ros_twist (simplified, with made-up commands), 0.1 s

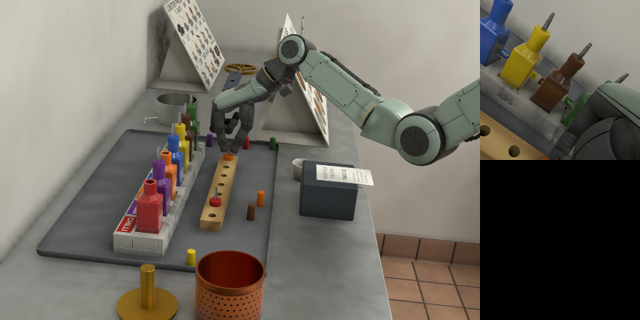R 693 -361 60, 5 0 -100, 100 -1 5, 0, tips 20 44 149, 22 66 151, 8 53 90, -14 49 79. Base. Camera 567 943 594, 7 -91 -40, -99 -10 6

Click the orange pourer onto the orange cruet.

twist: {linear: {x: 0.000, y: 0.000, z: 0.000}, angular: {x: 0.00, y: 0.00, z: 0.00}}
gripper: {position: 0.000}
thumb: {thumb_x: 0.004, thumb_y: 0.032, thumb_z: -0.008}
index: {index_x: 0.008, index_y: -0.034, index_z: -0.014}
middle: {middle_x: 0.009, middle_y: -0.008, middle_z: -0.029}
ring: {ring_x: 0.000, ring_y: 0.000, ring_z: -0.021}
cmd_vel: {linear: {x: 0.000, y: 0.000}, angular: {z: 0.00}}
